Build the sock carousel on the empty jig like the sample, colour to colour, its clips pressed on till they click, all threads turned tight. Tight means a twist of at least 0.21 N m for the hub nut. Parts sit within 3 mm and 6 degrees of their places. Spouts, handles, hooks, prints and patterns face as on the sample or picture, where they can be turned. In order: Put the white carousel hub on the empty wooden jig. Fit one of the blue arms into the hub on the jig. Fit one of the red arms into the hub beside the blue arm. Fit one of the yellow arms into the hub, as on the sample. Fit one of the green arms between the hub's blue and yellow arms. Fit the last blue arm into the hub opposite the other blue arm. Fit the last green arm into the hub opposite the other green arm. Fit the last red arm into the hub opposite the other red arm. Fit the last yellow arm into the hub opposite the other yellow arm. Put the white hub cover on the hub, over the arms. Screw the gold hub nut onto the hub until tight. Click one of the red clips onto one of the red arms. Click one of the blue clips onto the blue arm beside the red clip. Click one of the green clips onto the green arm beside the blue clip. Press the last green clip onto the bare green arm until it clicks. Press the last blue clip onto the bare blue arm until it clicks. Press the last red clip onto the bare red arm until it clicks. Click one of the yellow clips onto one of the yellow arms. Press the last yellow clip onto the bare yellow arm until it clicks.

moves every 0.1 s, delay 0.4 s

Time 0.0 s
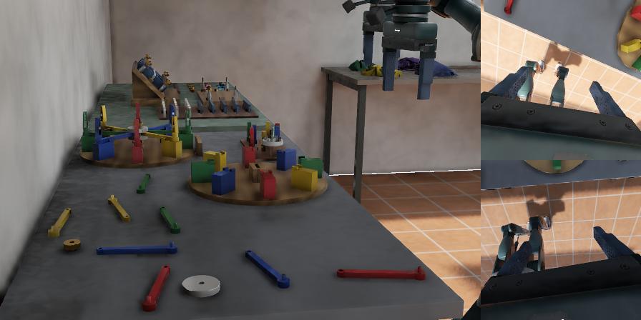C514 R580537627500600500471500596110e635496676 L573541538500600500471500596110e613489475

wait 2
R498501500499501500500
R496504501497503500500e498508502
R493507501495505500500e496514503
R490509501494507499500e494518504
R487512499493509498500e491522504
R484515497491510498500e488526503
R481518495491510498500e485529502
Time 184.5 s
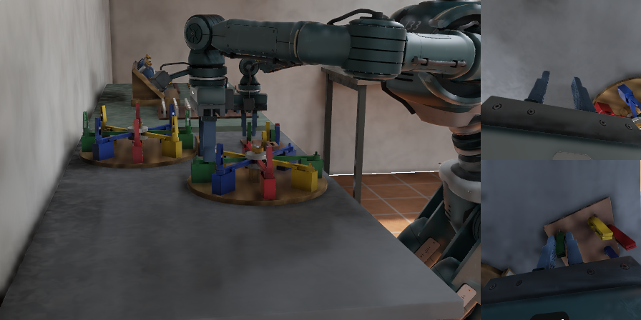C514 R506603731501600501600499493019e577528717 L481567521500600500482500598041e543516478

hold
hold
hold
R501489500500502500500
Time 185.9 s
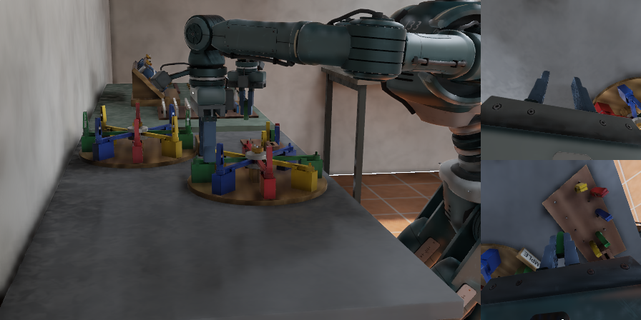C514 R502582716500600502594500467012e575522717 L481567521500600500482500598041e543516478

R486500445500516500500e472496481
R485500444500517500500e471497478
R485501445500517500500
R485500446500517501500
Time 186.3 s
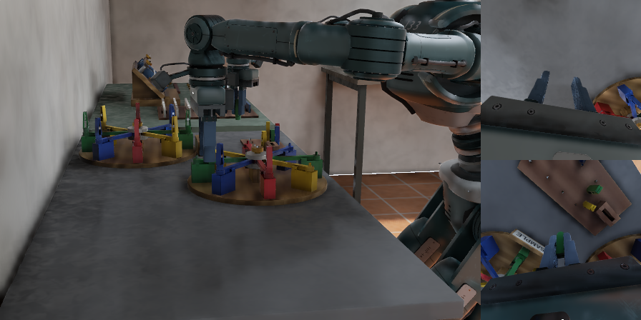C514 R495580693501600501584500445012e565521712 L481567521500600500482500598041e543516478

R485500445500516501500
R485500445499516500500
R485500445499517500500
R486500445500517500500
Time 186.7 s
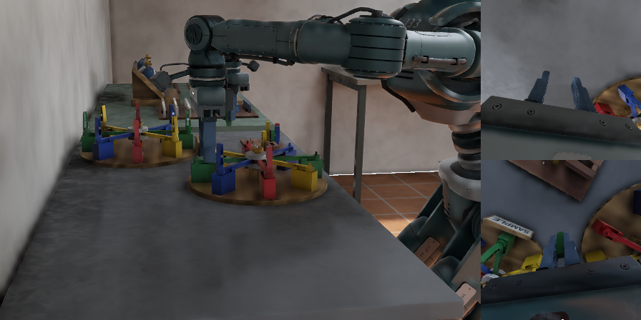C514 R488580670501600501569500427012e552521702 L481568521500600500482500598041e543515478

R486500445500516501500
R485500445500516501500
R485500446500516501500
R486501446500516500500
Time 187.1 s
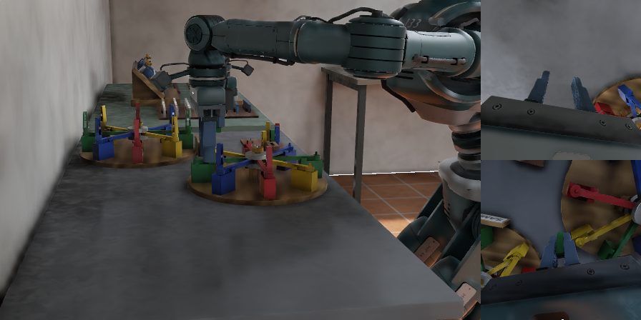C514 R481580647501600501549500413012e540521687 L481567521500600500482500598041e543515478

R487503450500515500500
R491508464499511500500
R495513481499506501500
R497510495
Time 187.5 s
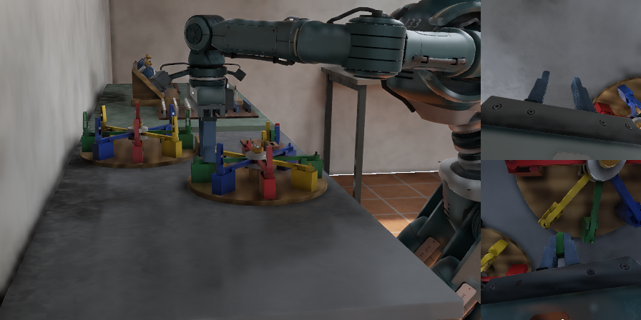C514 R474580624501600501528501404012e532522667 L481567521500600500482500598041e543515478

R499504499
hold
hold
R500503501
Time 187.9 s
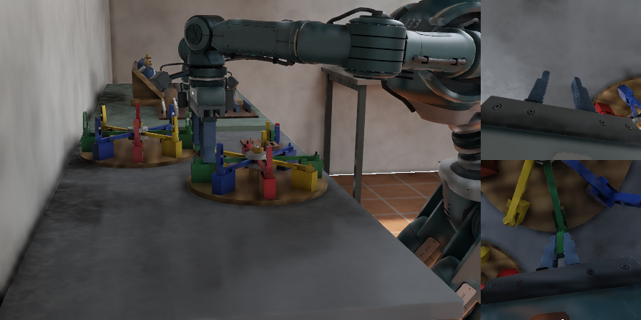C514 R471584612501600500514500401012e530524656 L481567521500600500482500598041e543515478

R501505500
R501507500
R500507500501500500500
R499507500
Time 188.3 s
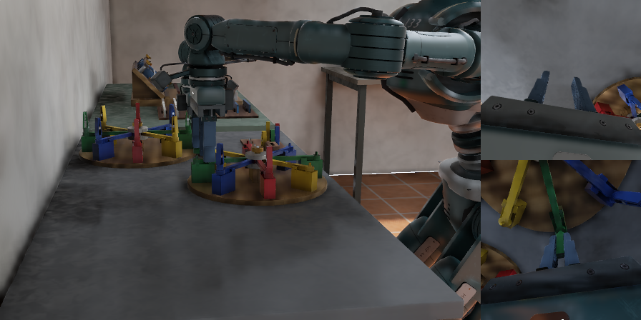C514 R470585612501600500514500401012e530524656 L481567521500600500482500598041e543515478

R500506500
R500504500
hold
hold
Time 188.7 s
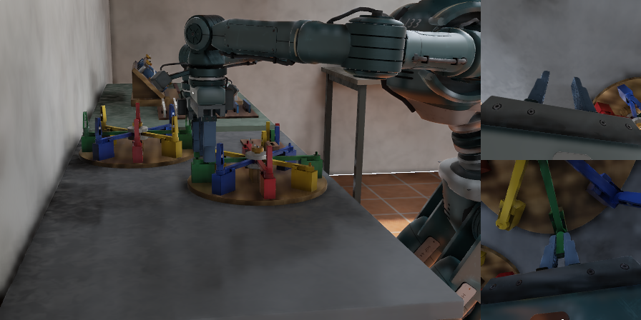C514 R471588612501600501514501401012e530526656 L481567521500600500482500598041e543515478

R500507500
R500511500
R500514500
R500515500
R500516500500500499500
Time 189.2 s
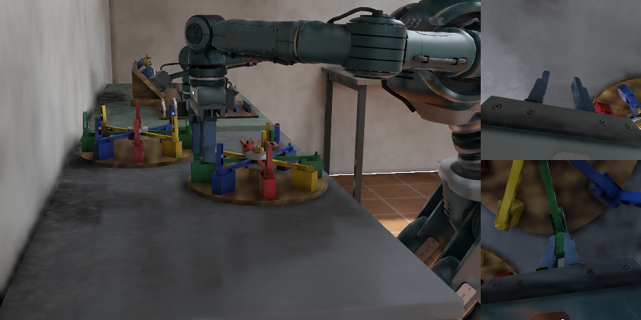C514 R471588612500600501514501401012e530526656 L481567521500600500482500598041e543515478

hold
hold
R500509500
R500502500
R500500500
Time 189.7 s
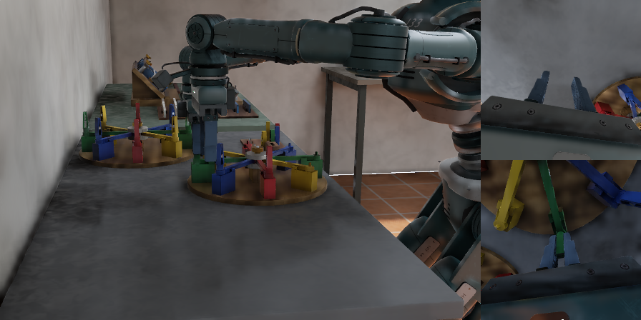C514 R471588612500600500514500401012e530526656 L482567521500600500482500598041e543515478

R500498500
hold
hold
R500499500
R500500500500500500511
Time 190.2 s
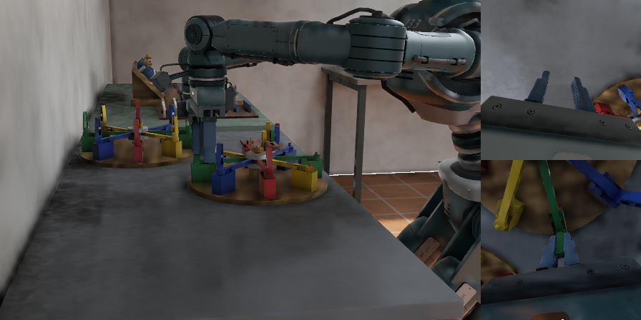C514 R471588612501600501514500401012e530526656 L481567521500600500482500598041e543515478

hold
hold
R501501500
hold
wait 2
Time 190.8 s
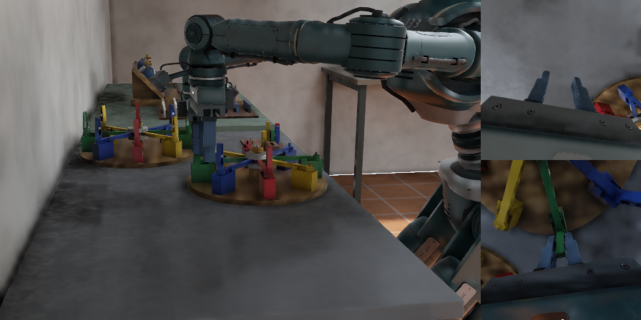C514 R470588612500600500514500401021e530526656 L481567521500600500482500598041e543515478

R500489500
R500476501
R501460502500504500500
R504455506500508500500
R513465523500513500500
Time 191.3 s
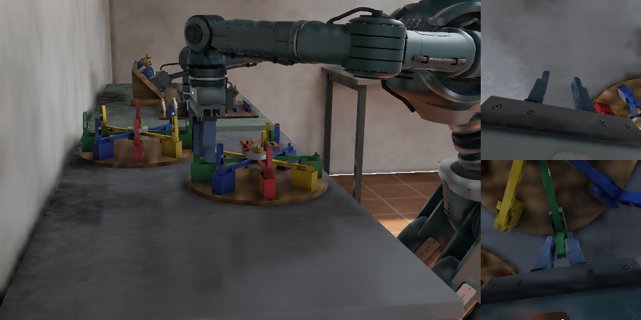C514 R471588612501600501514500401023e530526656 L481567521500600500482500598041e543515478

R522484541501518500500
R526496551500520499500e517494557
R528499552500520499496
R528501552500520500500
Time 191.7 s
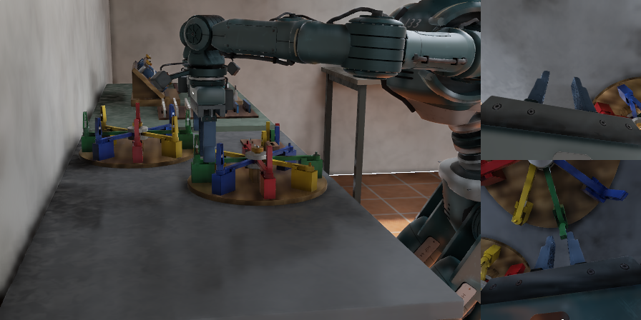C514 R473571615500600500504500400023e531517662 L481568521500600500482500598041e543515478

R528501552500520500500
R527501552500520499500
R527501552500520499500
R527501551500519500500
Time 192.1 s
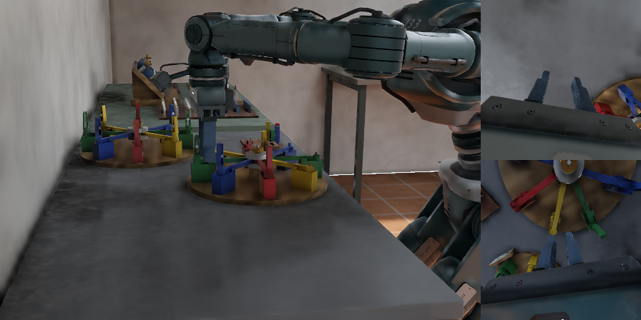C514 R485570636500600500475501403019e540516686 L481567521500600500482500598041e543515478

R528501551500520500500
R528500551500520499500
R527501551500520499500
R527502551501519499500
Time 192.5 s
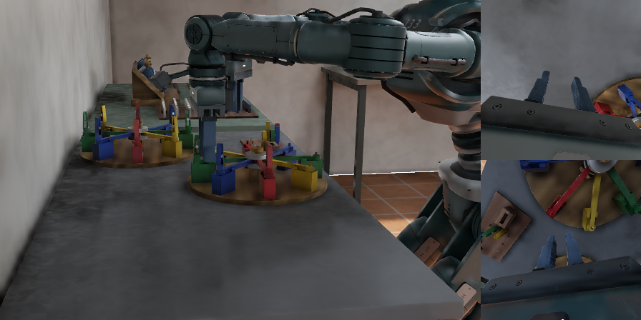C514 R497570657501600500449500414019e555517704 L481567521500600500482500598041e543515478

R527505550501519500500
R526511550500520500500
R524519547500520500500
R520530538500519499500
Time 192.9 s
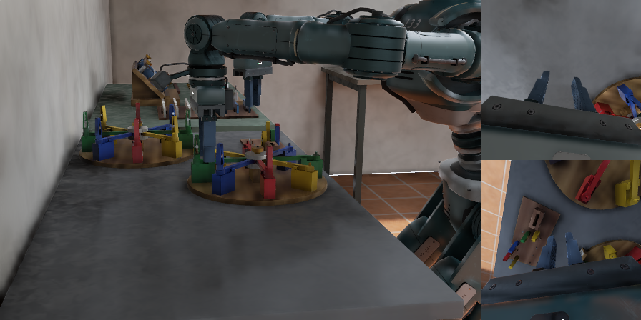C514 R507570676501600500429500430019e568518713 L481567521500600500482500598041e543515478

R514537528500517500500
R508536516500514500500
R503528507500510500500
R500515501
